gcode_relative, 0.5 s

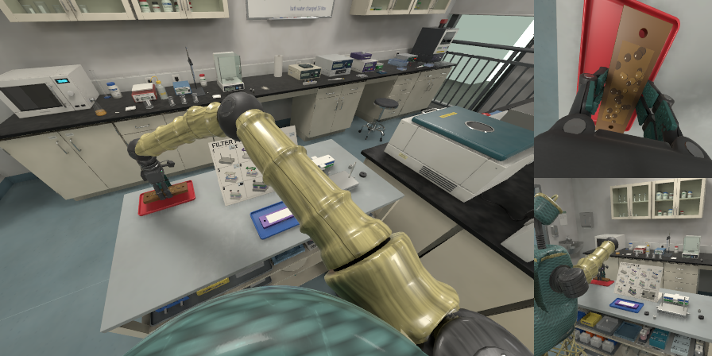R 789 311 61, -2 0 -100, -98 -18 2, 56. Base. Head -14 44. Camera 130 -19 687, 70 -17 -70, -24 -97 0

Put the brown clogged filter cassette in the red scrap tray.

G91 G1 X8.9 Y11.9 Z-34.6 A0.0 B0.0 C0.0 S45.7
